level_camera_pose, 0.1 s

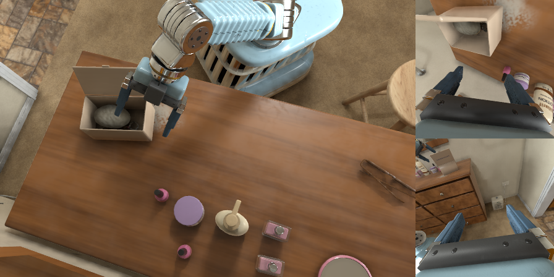R -317 740 1000, -31 40 -87, -93 6 36, 94. L -180 669 239, -48 75 -46, 88 35 -34, 94. Camera 1679, -7 96 28, 100 7 0
R421685500469540413407506536094 L455667310452575454588535466094

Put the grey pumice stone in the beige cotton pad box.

L461666307452574453587532462094
